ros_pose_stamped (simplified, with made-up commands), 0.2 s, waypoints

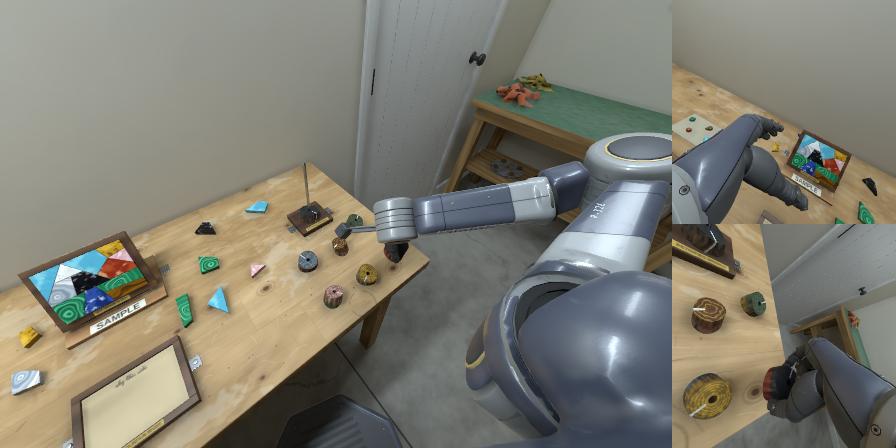R 403 -305 888, -16 -22 -96, 88 -46 -4, 32, tips 15 13 124, 15 75 125, 6 45 63, -10 43 56, -22 42 51. L 361 421 1086, 66 -38 -64, -50 -87 0, 96, tips 15 12 123, 21 -106 124, 4 -106 125, -13 -107 122, -28 -104 102. Base. Head -21 48. Camera 106 -29 1396, 62 -24 -74, -36 -93 0
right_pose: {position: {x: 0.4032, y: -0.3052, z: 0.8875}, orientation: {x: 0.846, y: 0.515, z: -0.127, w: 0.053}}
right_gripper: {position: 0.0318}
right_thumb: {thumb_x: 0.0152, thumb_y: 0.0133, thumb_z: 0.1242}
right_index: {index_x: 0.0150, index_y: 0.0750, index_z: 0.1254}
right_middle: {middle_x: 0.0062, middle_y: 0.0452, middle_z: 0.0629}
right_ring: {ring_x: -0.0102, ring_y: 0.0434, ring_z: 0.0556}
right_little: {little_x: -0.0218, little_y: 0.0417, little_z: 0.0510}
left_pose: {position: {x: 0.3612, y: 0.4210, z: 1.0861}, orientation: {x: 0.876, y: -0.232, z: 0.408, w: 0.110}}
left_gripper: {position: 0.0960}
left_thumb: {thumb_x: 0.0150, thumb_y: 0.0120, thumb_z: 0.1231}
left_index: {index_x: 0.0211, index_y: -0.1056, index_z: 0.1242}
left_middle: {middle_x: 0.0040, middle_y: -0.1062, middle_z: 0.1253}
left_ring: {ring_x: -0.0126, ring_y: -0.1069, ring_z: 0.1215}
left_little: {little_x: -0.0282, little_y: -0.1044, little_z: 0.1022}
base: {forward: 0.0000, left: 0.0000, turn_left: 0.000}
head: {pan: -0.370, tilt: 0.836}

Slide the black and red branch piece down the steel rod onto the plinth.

right_pose: {position: {x: 0.4118, y: -0.3054, z: 0.8885}, orientation: {x: 0.859, y: 0.509, z: -0.058, w: 0.014}}
right_gripper: {position: 0.0167}
right_thumb: {thumb_x: 0.0160, thumb_y: 0.0345, thumb_z: 0.1205}
right_index: {index_x: 0.0174, index_y: 0.0540, index_z: 0.1205}
right_middle: {middle_x: 0.0063, middle_y: 0.0445, middle_z: 0.0628}
right_ring: {ring_x: -0.0103, ring_y: 0.0437, ring_z: 0.0554}
right_little: {little_x: -0.0211, little_y: 0.0408, little_z: 0.0517}
left_pose: {position: {x: 0.3611, y: 0.4213, z: 1.0861}, orientation: {x: 0.876, y: -0.232, z: 0.408, w: 0.109}}
base: {forward: 0.0000, left: -0.0001, turn_left: 0.000}
